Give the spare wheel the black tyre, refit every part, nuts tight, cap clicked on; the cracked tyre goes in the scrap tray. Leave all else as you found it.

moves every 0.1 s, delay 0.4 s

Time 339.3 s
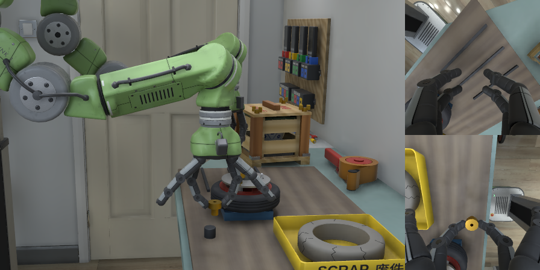C513 R510584472502600493401501483126t519398629i518603628m482516647r482480648e433532464 L519584580500600500564500577040t518528647i518472646m482472646r482528646e446539567

R526499544501446499500
R524499544501446499500
R522499544501446499500
R521499544501447499500
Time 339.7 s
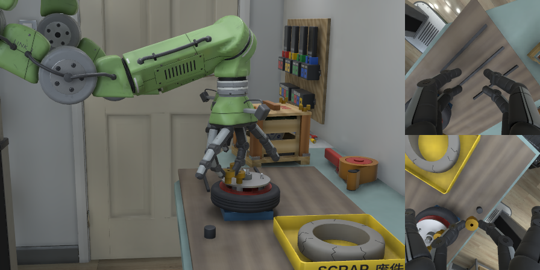C513 R520574487504600494431499428126t519398629i518603628m482516647r482480648e444525468 L520584580500600500564500577040t518528647i518472646m482472646r482528646e446539567

R520500544501447500500
R519501543502447500500
R517503540502451499500
R511509528502465499500
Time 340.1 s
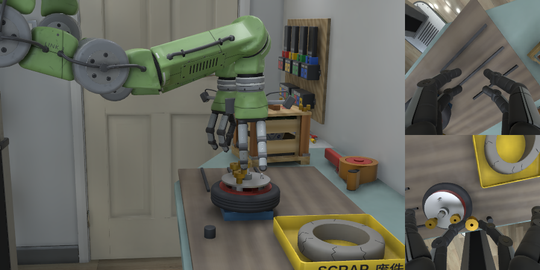C513 R531574505506600499501499400126t519398629i518603628m482516647r482480648e456521475 L520584580500600500564500577040t518528647i518472646m482472646r482528646e446540567

R505515515501480499500
R501513504501492499500
hold
hold
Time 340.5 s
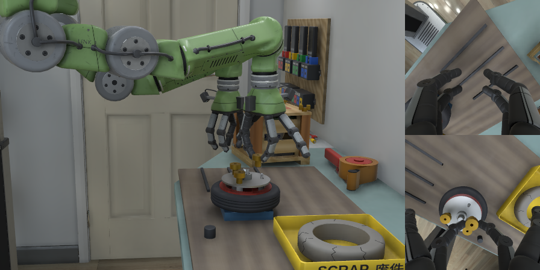C513 R539575523504600504568500427126t519398629i518603628m482516647r482480648e468516484 L520584580500600500564500577040t518528647i518472646m482472646r482528646e446540567

R499499499
hold
hold
hold
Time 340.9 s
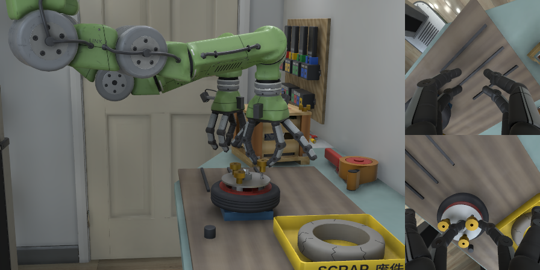C513 R540579527504600505581500441126t519398629i518603628m482516647r482480648e470517486 L520584580500600500564500577040t518528647i518472646m482472646r482528646e446540567

hold
hold
R499500499
R499502499500499500500
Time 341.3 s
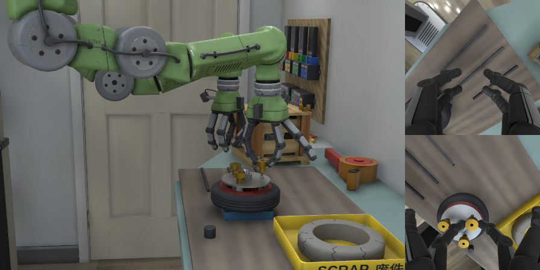C513 R540579527504600506580500440126t519398629i518603628m482516647r482480648e470517486 L520584580500600500564500577040t518528647i518472646m482472646r482528646e446540567

R499504499
R499506499
R499506499
R498505499
R499503499
hold
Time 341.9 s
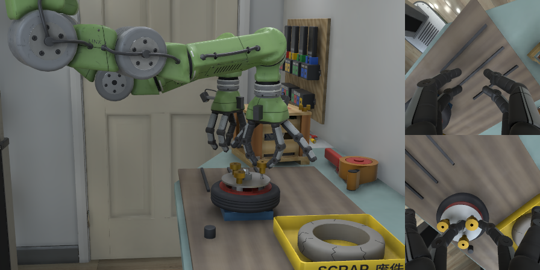C513 R540580527504600506581500441126t519398629i518603628m482516647r482480648e470517486 L520584580500600500564500577040t518528647i518472646m482472646r482528646e446540567

hold
hold
R501500496500524500500
R503500493500549500500
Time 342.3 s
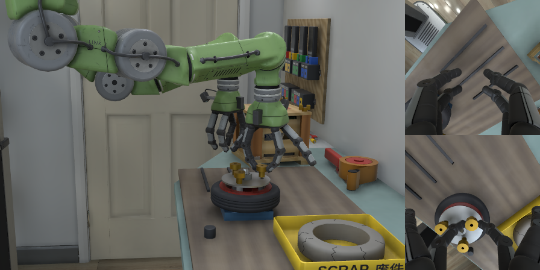C513 R540582527504600506581500441126t519398629i518603628m482516647r482479648e470518486 L520584580500600500564500577040t518528647i518472646m482472646r482528646e446540567

R503501491500560500500
R501500491500561500500
R499500490500561500500
R497500490500561500500
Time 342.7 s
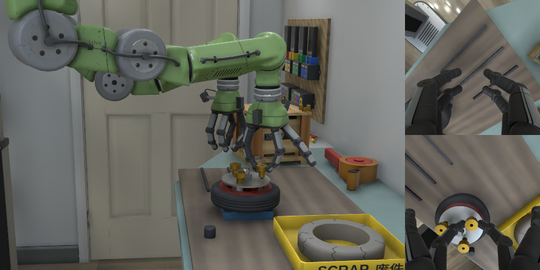C513 R541582527505600505574500432126t519398629i518603628m482516647r482479648e470518486 L520584580500600500564500577040t518528647i518472646m482472646r482528646e446540567

R496500491499560500500
R494501492499561500500
R493500494499561500500
R491500495500561500500
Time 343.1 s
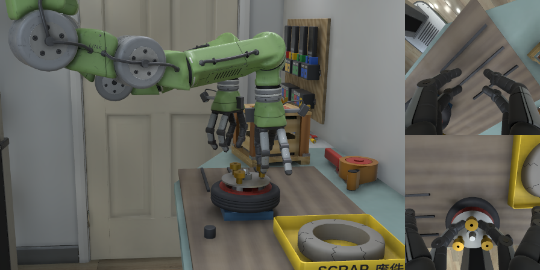C513 R542582523507600500496501400126t519398629i518603628m482516647r482479648e470522486 L520584580500600500564500577040t518528647i518472646m482472646r482528646e446540567

R491500497500560500500
R491500499500560501500
R491500501500561501500
R491500503500561500500
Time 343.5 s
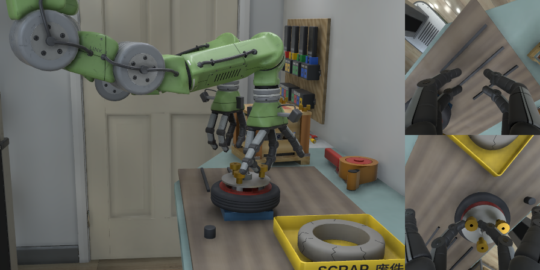C513 R540582520504600495421500439126t519398629i518603628m482516647r482479648e469524486 L520584580500600500564500577040t518528647i518472646m482472646r482528646e446540567

R492500505499561500500
R493500506500561501500
R495500507500560501500
R497500508500560501500
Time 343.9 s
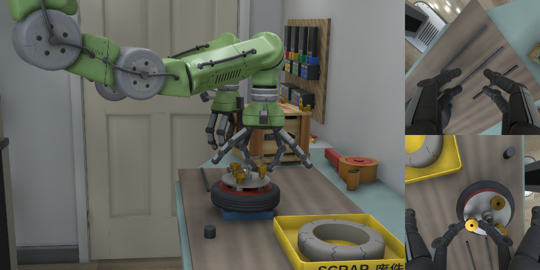C513 R536582520498600494402500521126t519398629i518603628m482516647r482480648e469527486 L520584580500600500564500577040t518528647i518472646m482472646r482528646e446540567

R499500508500561500500
R500500508500561500500
R502500508500561500500
R504500507500560500500
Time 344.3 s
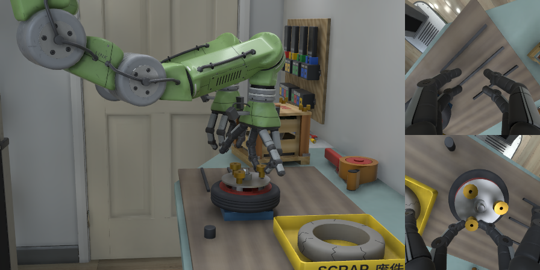C513 R533582522494600497453500588126t519398629i518603628m482516647r482480648e470530487 L520584580500600500564500577040t518528647i518472646m482472646r482528646e446540567

R506500506500560500500
R507500504501561500500
R508500502501561500500
R507500501500557500500
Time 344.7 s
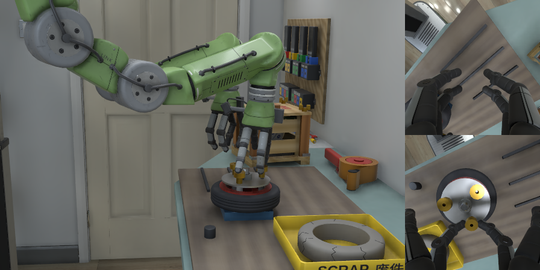C513 R533582526494600502537500593126t519398629i518603628m482516647r482480648e471533487 L520584580500600500564500577040t518528647i518472646m482472646r482528646e446540567

R504500499500537500500
R501500499
hold
hold
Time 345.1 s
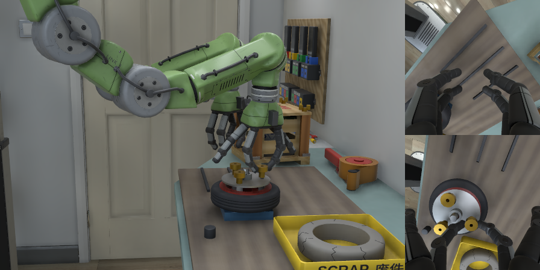C513 R536582528498600507595500532126t519398629i518603628m482515647r482479648e472535487 L520584580500600500564500577040t518528647i518472646m482472646r482528646e446540567

Rm500507499r500497500
Rm500505499r500495500
Rm500505498r500495500
Rm500507500r500496500
Rm500504501
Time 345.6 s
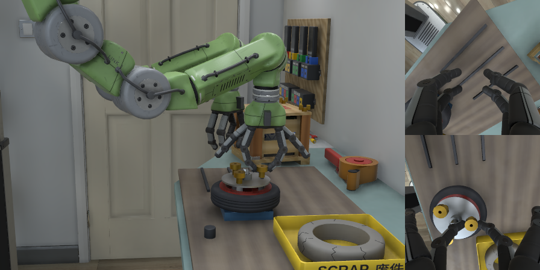C513 R538582528500600507600500500126t519398629i518603628m482516647r482479648e472536487 L520584580500600500564500577040t518528647i518472646m482472646r482528646e446540567

Rr500498501
Rm500500501r500500502
Rr500502502
Rr500502501
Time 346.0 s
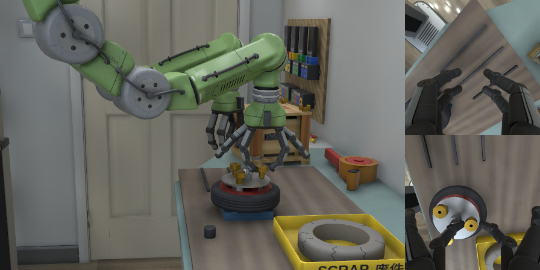C513 R538583528500600507600500500126t519398629i518603628m482522645r482476648e472536487 L520584580500600500564500577040t518528647i518472646m482472646r482528646e446540567

Rr500502500
Rr500502499
Rr500500498
R499499499500497500500r500498498
R495497498500476500500r500497498
R491495497500454500500r500497499
R490496495501442500500r500499500
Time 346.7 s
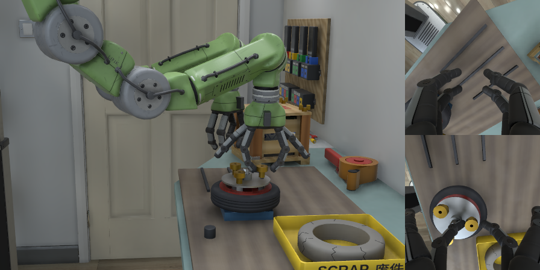C513 R538583528500600507600500500126t519398629i518603628m482524647r482478649e472536487 L520584580500600500564500577040t518528647i518472646m482472646r482528646e446540567

R491498495501440500500
R493499493500439500500
R494499492500439500500
R496499491500439500500m500501500
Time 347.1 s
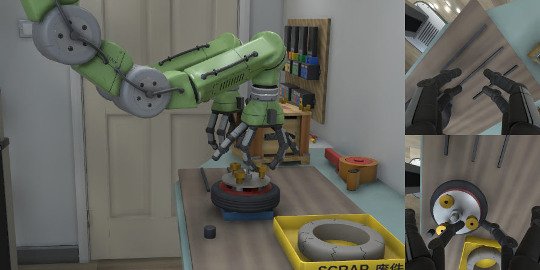C513 R536582528497600506591500542126t519398629i518603628m482524647r482476647e471535487 L520584580500600500564500577040t518528647i518472646m482472646r482528646e446540567

R498500491500439500500
R500500491500439499500
R502499491500439500500
R503499492500439500500
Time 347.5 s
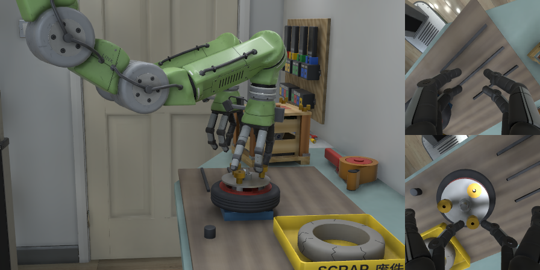C513 R533581525493600502527500596126t519398629i518603628m482524647r482476647e471533487 L520584580500600500564500577040t518528647i518472646m482472646r482528646e446540567

R505499493500439500500
R506500495500440500500
R507499496501440500500
R507499498501439499500
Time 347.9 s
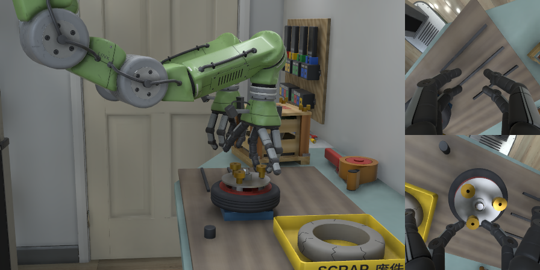C513 R534582521494600496443500582126t519398629i518603628m482525647r482476647e470530487 L520584580500600500564500577040t518528647i518472646m482472646r482528646e446540567

R508499500500439499500
R507500502500439499500
R506499503500440500500
R505499504500440500500
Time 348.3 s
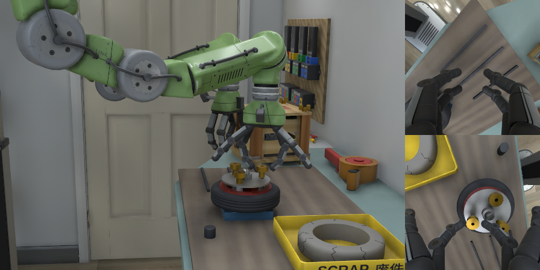C513 R537582520499600493401499510126t519398629i518603628m482525647r482476647e470527487 L520584580500600500564500577040t518528647i518472646m482472646r482528646e446540567

R504499506501439499500
R502499507501439499500
R501499508501439500500
R499499508500440500500
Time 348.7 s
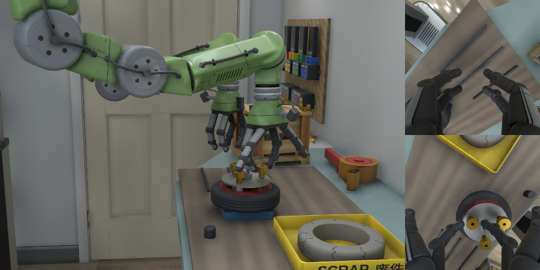C513 R540582521504600495428499431126t519398629i518603628m482525647r482476647e470525486 L520584580500600500564500577040t518528647i518472646m482472646r482528646e446540567

R497500507501440500500
R495501506501440499500
R494502505501443499500
R496501503500463500500
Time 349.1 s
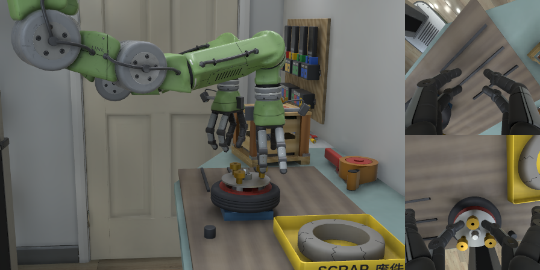C513 R542582524506600500507500400126t519398629i518603628m482525647r482476647e470523486 L520584580500600500564500577040t518528647i518472646m482472646r482528646e446540567

R498500501500486500500
R499499500500498500500
hold
Rm500492499r500508499
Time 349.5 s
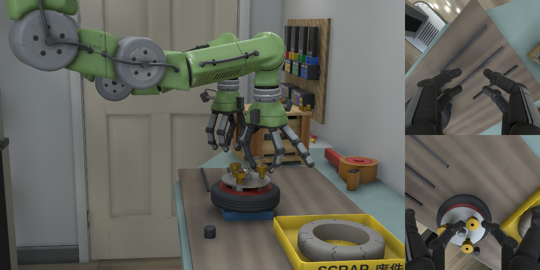C513 R540582527504600506578500437126t519398629i518603628m482525647r482476647e469522486 L520584580500600500564500577040t518528647i518472646m482472646r482528646e446540567

Rm500493500r500508500
Rm500493500r500508500
Rm500494500r500508499
Rm500492499r500509498
Rm500492499r500510498
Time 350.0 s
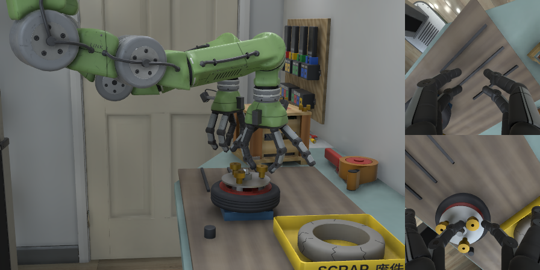C513 R540582528504600506581500441126t519398629i518603628m482523647r482477647e470521486 L520584580500600500564500577040t518528647i518472646m482472646r482528646e446540567

Rm500490498r500511497
Rm500489497r500512496
Rm500488496
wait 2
R501500496500524500500
R504500493500548500500
R504500492500560500500
R502500491500560500500
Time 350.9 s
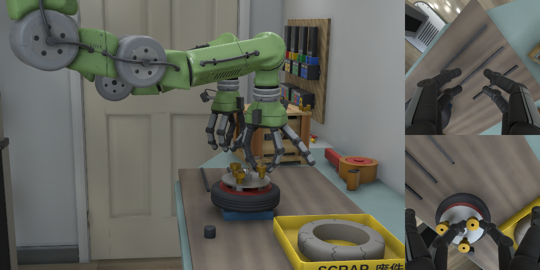C513 R540582528504600505581500441126t519398629i518603628m482518648r482482648e470521486 L520584580500600500564500577040t518528647i518472646m482472646r482528646e446540567

R500500491500561500500
R498500491500561500500
R497500491499561500500
R495500492499561500500
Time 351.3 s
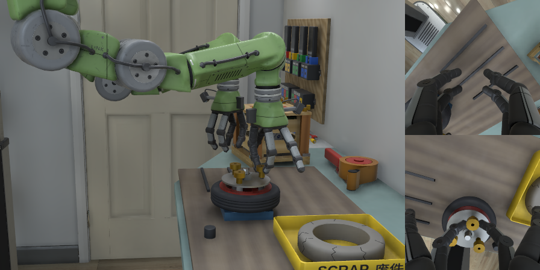C513 R541582525506600502528500404126t519398629i518603628m482518648r482482648e470523486 L520584580500600500564500577040t518528647i518472646m482472646r482528646e446540567

R493500493499560500500
R492500494500560500500
R492500496500560500500
R491500498499561500500
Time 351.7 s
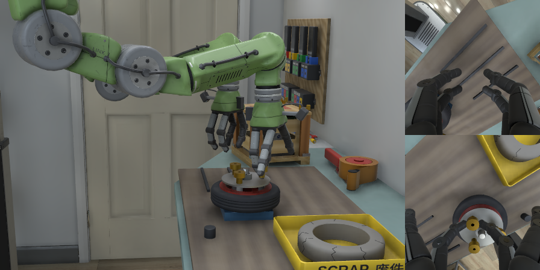C513 R541582521505600496445500417126t519398629i518603628m482518648r482482648e470525486 L520584580500600500564500577040t518528647i518472646m482472646r482528646e446540567

R491500500499561501500
R491500502500561501500
R492500503500560500500
R492500505500561500500
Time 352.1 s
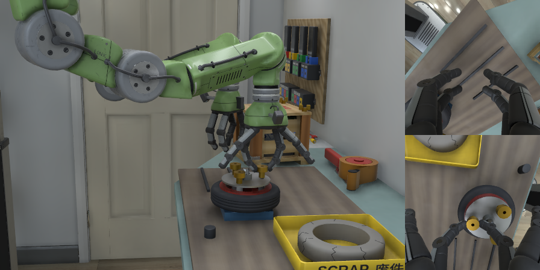C513 R538582520501600494401500488126t519398629i518603628m482518648r482482648e470528486 L520584580500600500564500577040t518528647i518472646m482472646r482528646e446540567

R494500506500561500500
R496500507500561501500
R498500508500560501500
R499500508500560501500
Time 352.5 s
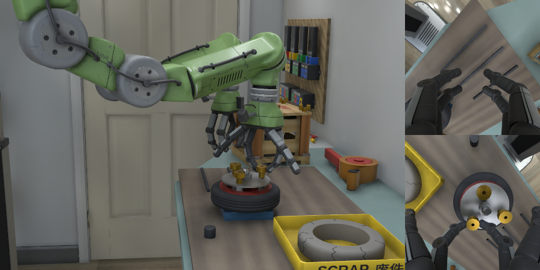C513 R534582521496600495427500568126t519398629i518603628m482519648r482482648e470530486 L520584580500600500564500577040t518528647i518472646m482472646r482528646e446540567

R501500508500560500500
R503500507500561500500
R504500506500561500500
R506500505500561500500
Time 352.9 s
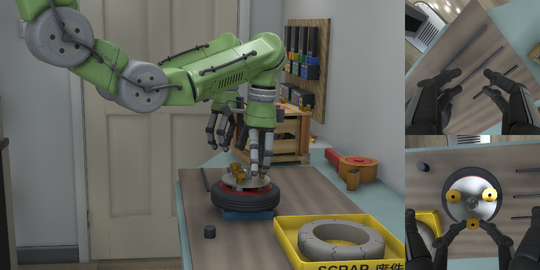C513 R533582524493600500505500600126t519398629i518603628m482518648r482482648e471533487 L520584580500600500564500577040t518528647i518472646m482472646r482528646e446540567

R507500503500561500500
R507500502500557500500
R504500500501536500500
R501499500501514500500
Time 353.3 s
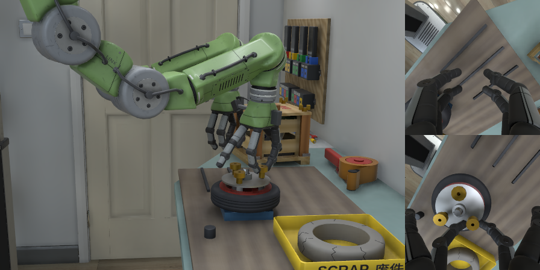C513 R535583527496600505580500561126t519398629i518603628m482518648r482482648e471535487 L520584580500600500564500577040t518528647i518472646m482472646r482528646e446540567

hold
hold
Rm500506500r500494500
Rm500507500r500493500
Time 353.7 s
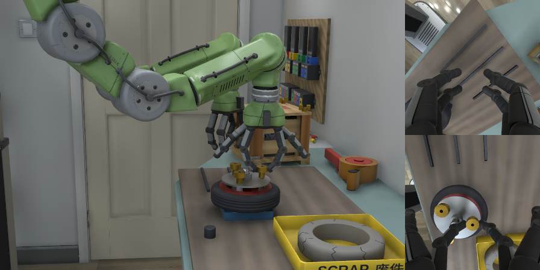C513 R537583528500600507600500500126t519398629i518603628m482518648r482482648e471537487 L520584580500600500564500577040t518528647i518472646m482472646r482528646e446540567

R499500499m500507499r500493499
Rm500505500r500493500
Rm500501500r500493500
Rm500498500r500492502
Rm500498500r500494502
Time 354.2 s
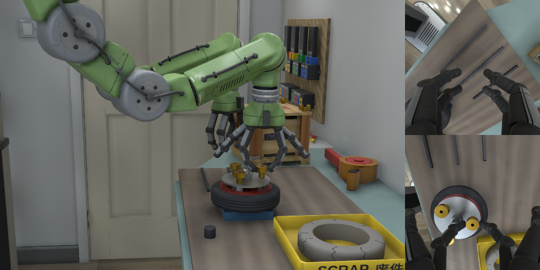C513 R537583528500600507600500500126t519398629i518603628m482521648r482478647e471537487 L520584580500600500564500577040t518528647i518472646m482472646r482528646e446540567

Rr500497502
R498500499r500498502
Rr500499502
hold
Rr500497501
R498500499500497500500
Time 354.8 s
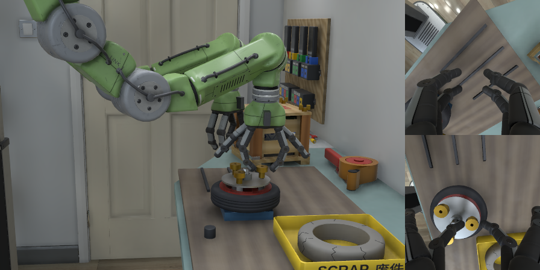C513 R538582528500600507600500500126t519398629i518603628m482524647r482477647e472537487 L520584580500600500564500577040t518528647i518472646m482472646r482528646e446540567

R495498498500476499500r500494500
R492496497500454499500r500493499
R491496496500442500500
R492498495500440500500r500496499
R493499493501439500500r500502499
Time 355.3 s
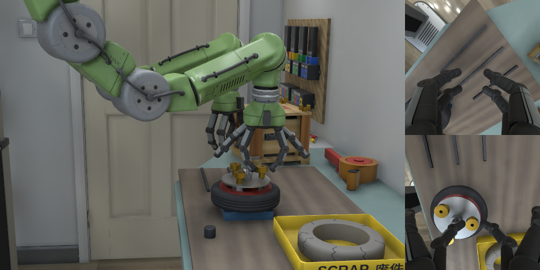C513 R537583528499600507600501501126t519398629i518603628m482523647r482478648e472537487 L520584580500600500564500577040t518528647i518472646m482472646r482528646e446540567

R494500492500439500500
R497499491500439500500m500501499r500503500
R498499491500439500500r500502500
R500499491500439500500
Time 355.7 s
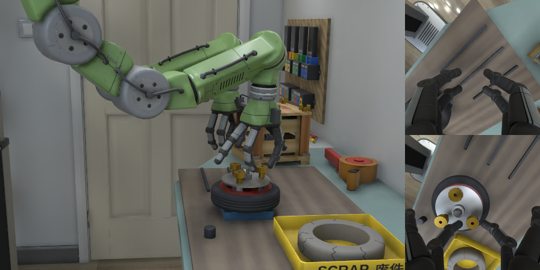C513 R534581527495600505573500568126t519398629i518603628m482523647r482472647e471535487 L520584580500600500564500577040t518528647i518472646m482472646r482528646e446540567

R502499491500439500500
R504499492500440500500
R505499493501440499500
R506499495501439499500
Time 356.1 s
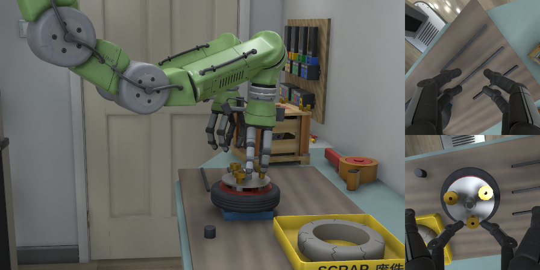C513 R533582524493600500494500600126t519398629i518603628m482524647r482475647e471533487 L520584580500600500564500577040t518528647i518472646m482472646r482528646e446540567

R507500496500439500500
R507499498500439499500
R507499500500439499500
R507500502500440499500
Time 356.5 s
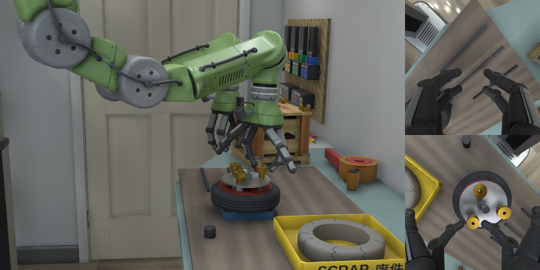C513 R535582520496600495420500560126t519398629i518603628m482524646r482475647e471530487 L520584580500600500564500577040t518528647i518472646m482472646r482528646e446540567

R507499503500440500500
R505499504500440500500
R504499506501439500500
R502499507501439499500
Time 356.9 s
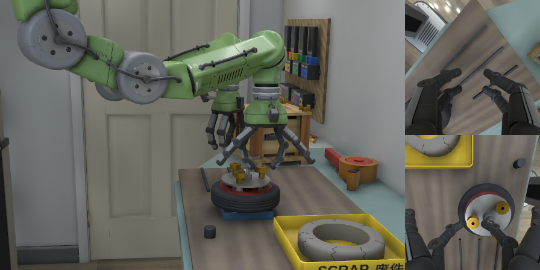C513 R538582520501600493403500477126t519398629i518603628m482524646r482475647e470528487 L520584580500600500564500577040t518528647i518472646m482472646r482528646e446540567

R501499507501439499500
R498500507500439500500
R497499507500440500500
R495501507501440500500
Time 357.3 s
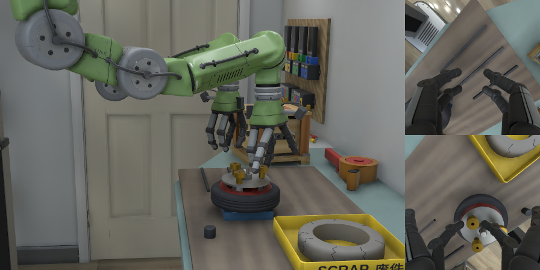C513 R541582522505600497454499411126t519398629i518603628m482524646r482475647e470526487 L520584580500600500564500577040t518528647i518472646m482472646r482528646e446540567

R494503506501443500500
R496502503501463500500
Re500489499
hold
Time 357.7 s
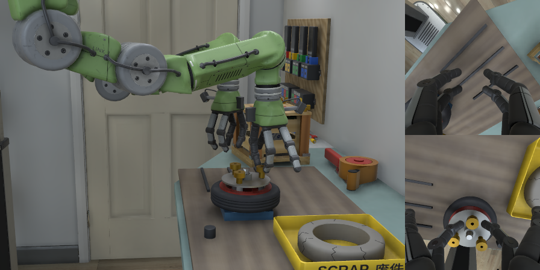C513 R541582525506600502539500408126t519398629i518603628m482524646r482475647e470524486 L520584580500600500564500577040t518528647i518472646m482472646r482528646e446540567

hold
hold
Rm500494501r500508500
Rr500507500
